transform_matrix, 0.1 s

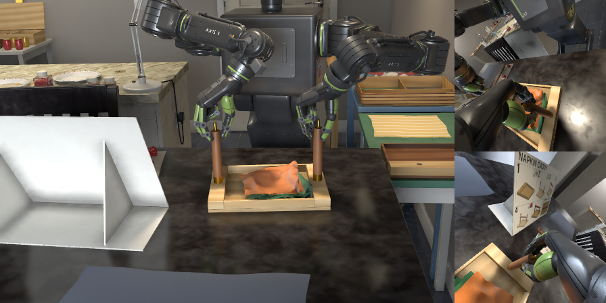R 514 -36 1061, 1 0 -100, 42 -91 0, 13, tips 16 33 124, 23 61 125, 6 62 125, -10 43 56, -22 42 51. L 463 194 1056, 1 -1 -100, 55 83 0, 14, tips 14 -33 124, 23 -63 125, 5 -62 125, -11 -43 56, -22 -42 51. Base. Camera 1694 335 1482, -90 -26 -35, -27 96 -4
right matrix: 0.907 0.421 0.010 0.514 0.421 -0.907 0.005 -0.036 0.011 0.000 -1.000 1.061; gripper: 0.013; thumb: 0.016 0.033 0.124; index: 0.023 0.061 0.125; middle: 0.006 0.062 0.125; ring: -0.010 0.043 0.056; little: -0.022 0.042 0.051
left matrix: -0.832 0.555 0.009 0.463 0.555 0.832 -0.005 0.194 -0.010 0.001 -1.000 1.056; gripper: 0.014; thumb: 0.014 -0.033 0.124; index: 0.023 -0.063 0.125; middle: 0.005 -0.062 0.125; ring: -0.011 -0.043 0.056; little: -0.022 -0.042 0.051
base: 0.000 0.000 0.000

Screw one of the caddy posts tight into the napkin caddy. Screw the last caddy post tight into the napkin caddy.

right matrix: 0.899 0.437 0.009 0.513 0.437 -0.899 0.004 -0.036 0.010 0.000 -1.000 1.060; gripper: 0.000; thumb: 0.016 0.038 0.122; index: 0.023 0.058 0.124; middle: 0.006 0.060 0.124
left matrix: -0.837 0.548 0.004 0.462 0.548 0.837 0.006 0.196 0.000 0.007 -1.000 1.055; gripper: 0.000; thumb: 0.014 -0.037 0.123; index: 0.023 -0.061 0.124; middle: 0.005 -0.059 0.124; ring: -0.011 -0.043 0.055; little: -0.021 -0.041 0.052
